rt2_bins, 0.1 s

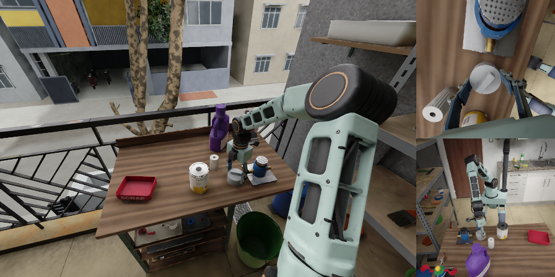R 517 -34 41, 0 0 -100, -81 -59 0, 75. Base. Camera 6 130 642, 80 -5 -60, -6 -100 0

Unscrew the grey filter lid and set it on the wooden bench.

0 128 128 128 128 128 128 132 128 128 128
